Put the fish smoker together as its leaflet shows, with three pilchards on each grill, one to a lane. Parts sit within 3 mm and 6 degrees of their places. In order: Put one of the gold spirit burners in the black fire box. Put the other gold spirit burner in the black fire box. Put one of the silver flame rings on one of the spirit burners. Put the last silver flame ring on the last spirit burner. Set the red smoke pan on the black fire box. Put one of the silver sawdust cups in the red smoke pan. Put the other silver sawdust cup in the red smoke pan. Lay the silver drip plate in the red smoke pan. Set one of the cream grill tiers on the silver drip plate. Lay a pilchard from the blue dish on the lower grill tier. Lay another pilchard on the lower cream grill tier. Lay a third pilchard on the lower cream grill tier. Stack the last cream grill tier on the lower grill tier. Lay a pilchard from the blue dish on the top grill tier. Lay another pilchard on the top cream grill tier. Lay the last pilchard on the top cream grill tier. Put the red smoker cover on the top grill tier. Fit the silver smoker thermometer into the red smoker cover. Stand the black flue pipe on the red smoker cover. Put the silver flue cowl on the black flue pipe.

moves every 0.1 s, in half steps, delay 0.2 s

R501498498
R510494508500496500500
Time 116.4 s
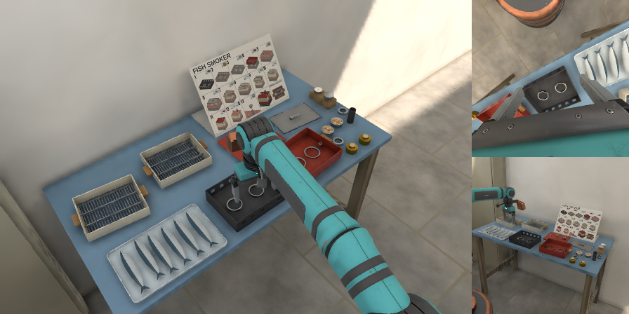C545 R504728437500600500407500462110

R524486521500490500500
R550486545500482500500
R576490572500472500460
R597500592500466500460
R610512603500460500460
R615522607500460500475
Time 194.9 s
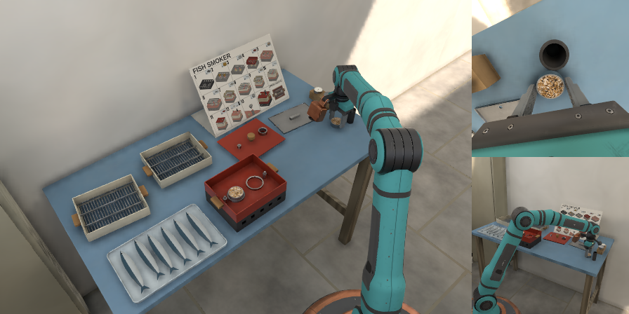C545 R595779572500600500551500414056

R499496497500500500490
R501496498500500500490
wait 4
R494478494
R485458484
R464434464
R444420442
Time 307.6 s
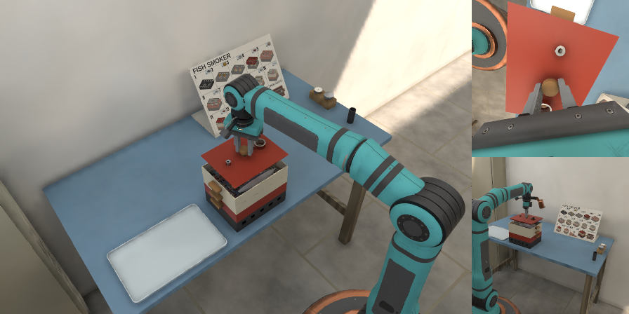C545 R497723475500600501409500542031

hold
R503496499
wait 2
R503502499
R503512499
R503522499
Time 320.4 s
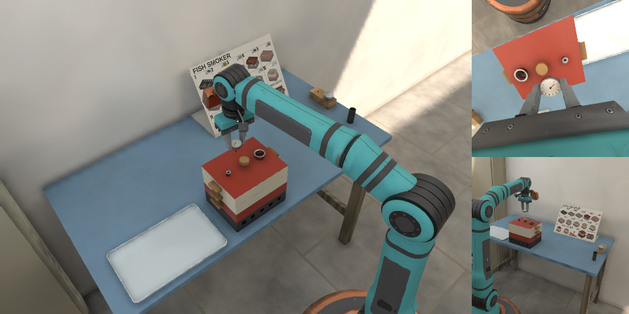C545 R489714472500600500415500448038

R484534469
R493520485
hold
hold
hold
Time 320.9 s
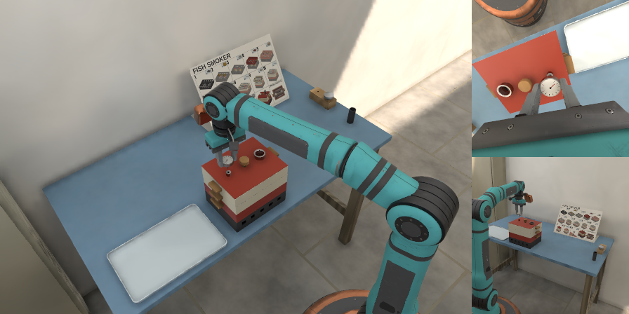C545 R483721463500600500415500448038

hold
hold
R504498499
R506498502
hold
R506498502
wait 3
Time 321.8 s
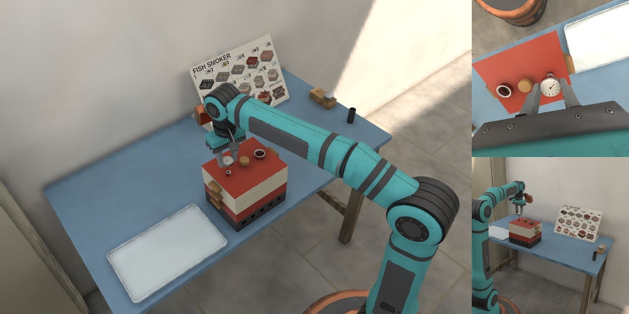C545 R484722463500600500415500448038

R503506497
R503518497
R503530497
R503538499
R503540499
R503540499
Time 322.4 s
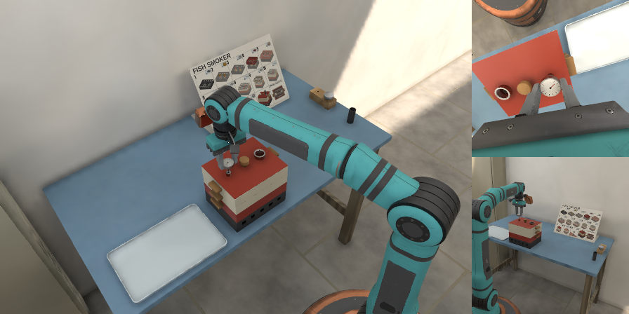C545 R484724463500600500415500448038

R503534499
R503526499
hold
hold
hold
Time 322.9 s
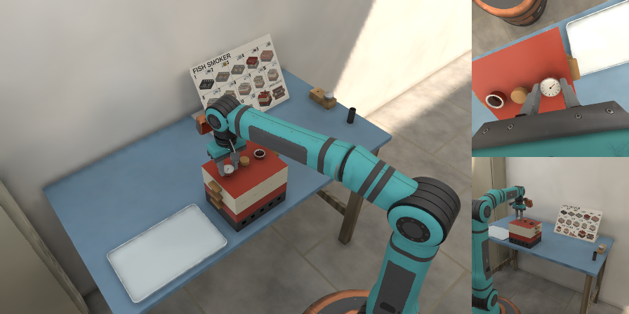C545 R484732463500600500415500448038

hold
R503498499500498500512
hold
hold
R503498499500500500500
hold
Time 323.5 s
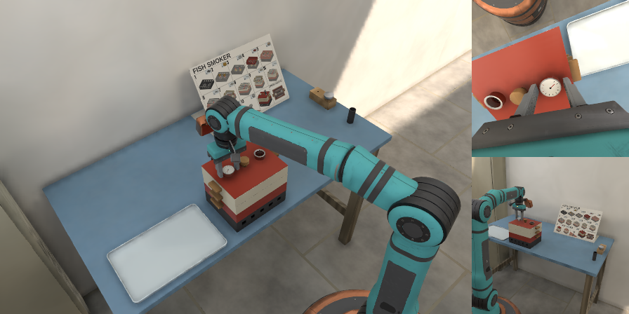C545 R484732463500600500415500447050

hold
R506476502
R512454508
R534436529
R560434551
R588450576
R607470592
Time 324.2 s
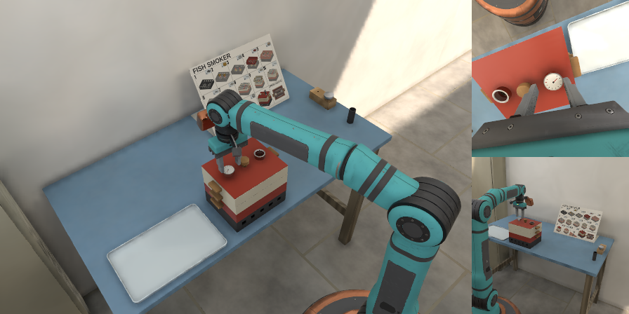C545 R486727465500600500415500447050

R617488601
R622502605
R622510605501502498500
R622516605501502498496
R622518605
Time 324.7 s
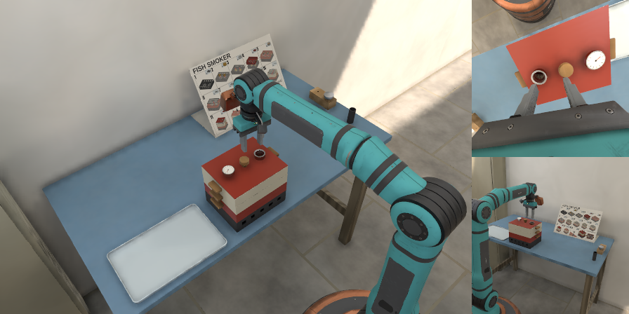C545 R505722482500600499415499447050

R622520605
R622524605
R621526607
R621528607
R621530607
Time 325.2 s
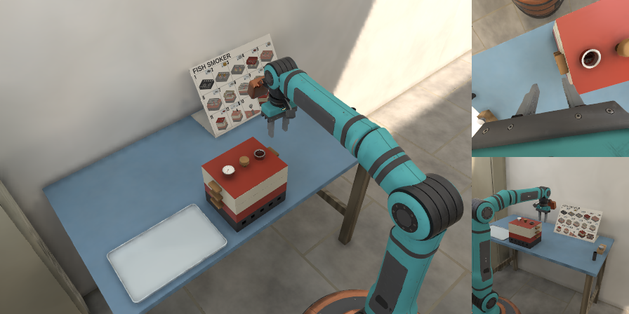C545 R528726502500600499414499448046

R622530605
R620534604503502499500
R620534604
R618536604
R618536604
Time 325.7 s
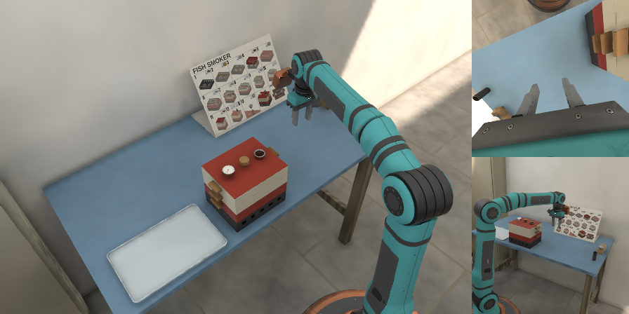C545 R550732522500600499414499448046

R618538604
R618540604
R618540604
R616542603
R616542603
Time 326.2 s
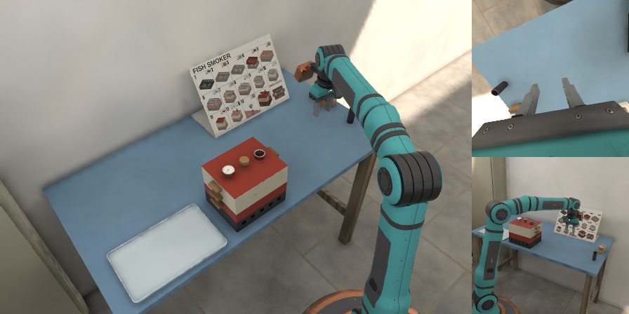C545 R572739541500600500414500449046

R615546601
R615548601
R612550597500502500500
R605554593
R593554580
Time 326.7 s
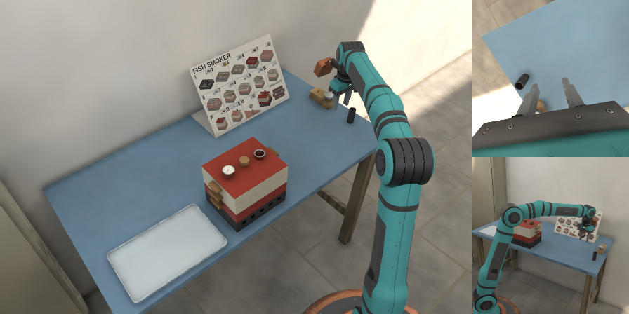C545 R594748561500600500414500449046

R576552566
R552542544
R533530527
hold
R505506504
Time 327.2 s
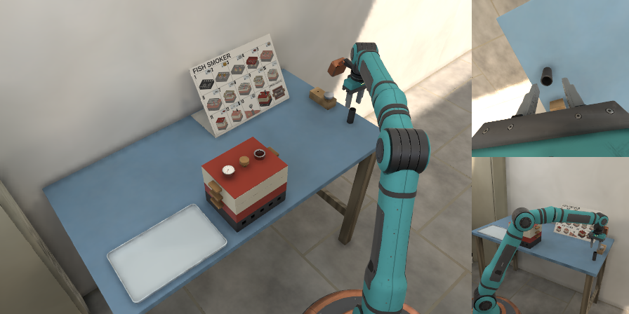C545 R610758575499600499414499450046

hold
hold
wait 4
R496496494
hold
hold
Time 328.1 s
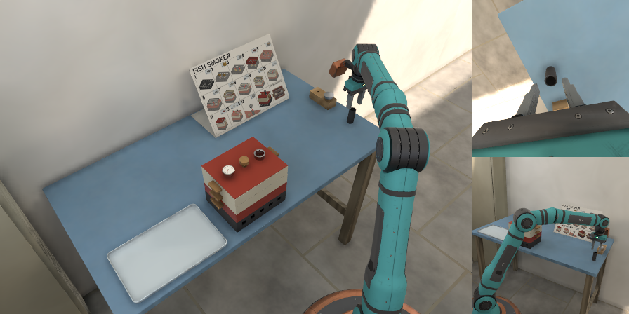C545 R611760576500600500414500450046

hold
hold
R501512498
R501528498503500499500
R501550498
R500562500
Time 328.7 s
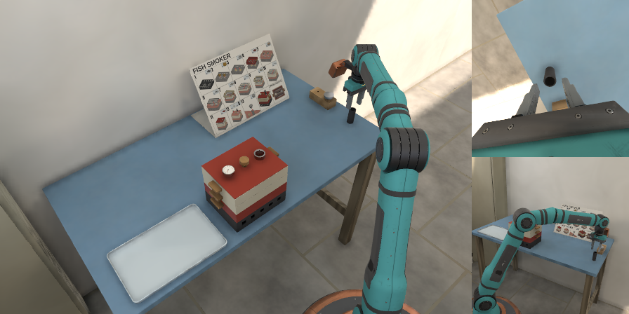C545 R611760576500600500414500450046

R499558497
R499544497
R499524497
hold
hold
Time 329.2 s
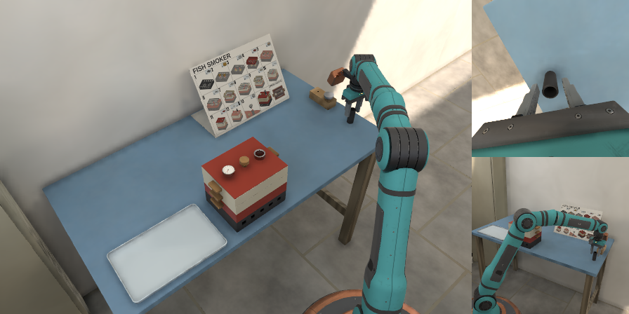C545 R611771576500600501414500450046

R499498497500500500460
R499498497500500500460
R499498497500500500460
hold
hold
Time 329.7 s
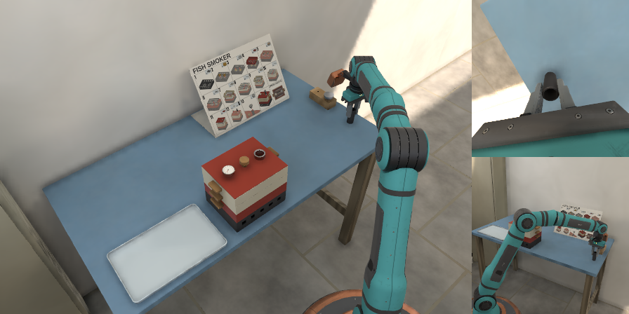C545 R611772576500600500414500450027

hold
R494478494
R486456486
R467428467
R447408447
R426404429
R411408415
R403416410
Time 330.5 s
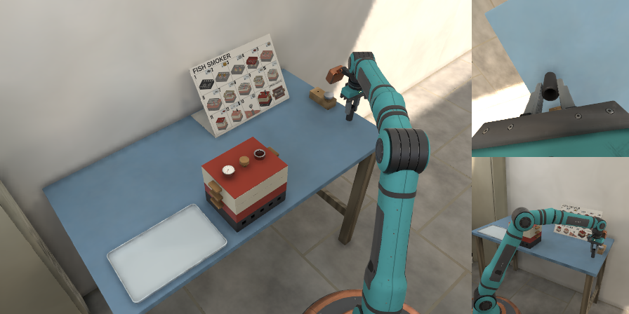C545 R607764573500600501414500450027

R398422404
R397428402
R397430402
R395434401
R395436401
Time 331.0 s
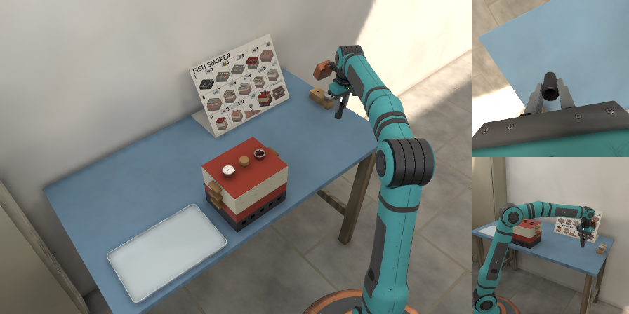C545 R590749557501600501414501450027

R394440398
R392442398
R392442398
R392444398
R392446398
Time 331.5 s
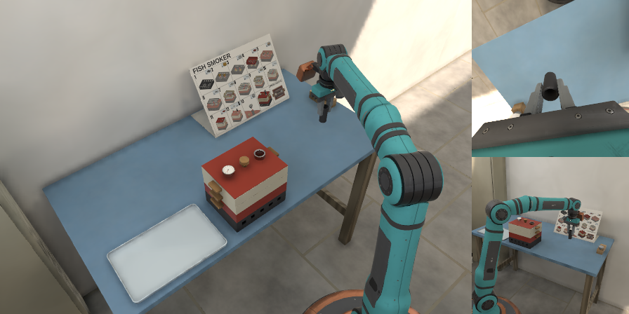C545 R570737538501600501414501450027

R392448398
R392450398
R393452396
R391454395
R391456395
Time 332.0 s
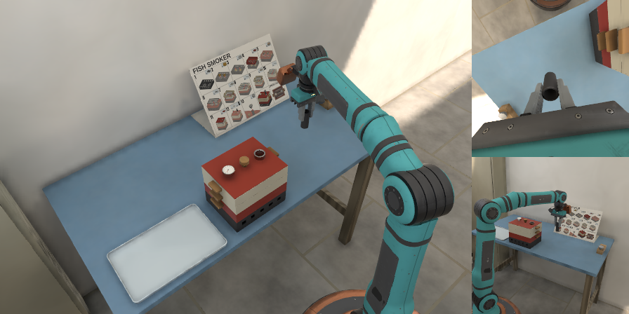C545 R549728520501600501414501450027

R389458394
R391460395
R390466397
R395474401
R406484411
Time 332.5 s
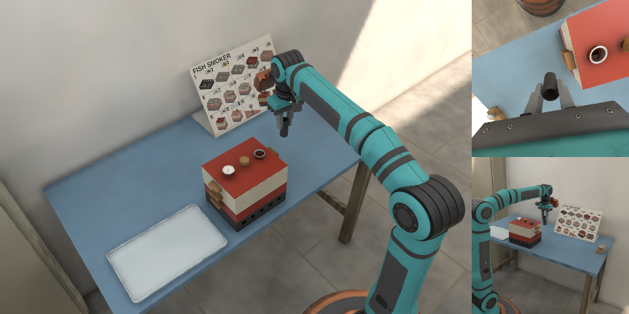C545 R529720501501600501414501450027

R423494426
R445504446
R465508466
R483508481
R494504492
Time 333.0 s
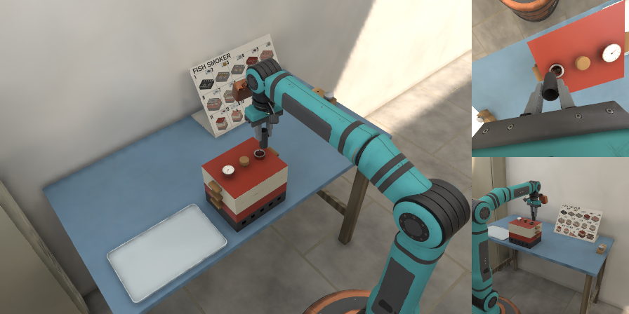C545 R512717485501600501414501450027

hold
hold
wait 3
R504498499
hold
hold
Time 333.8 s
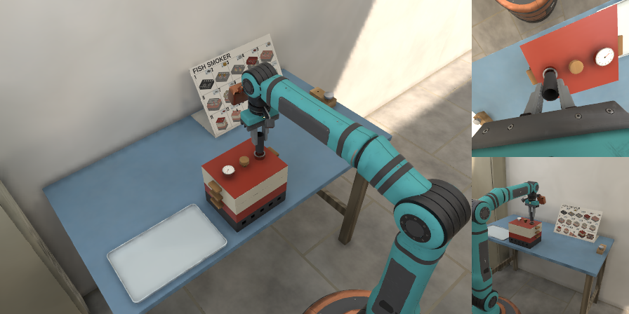C545 R509719483500600500414501450027

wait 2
R503508499
R503518499
R503530499
R501536498
R501534498
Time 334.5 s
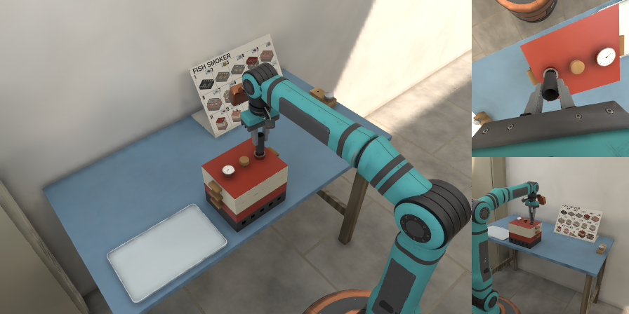C545 R510720483500600500414501450027

R501526498
R503516499
hold
hold
hold
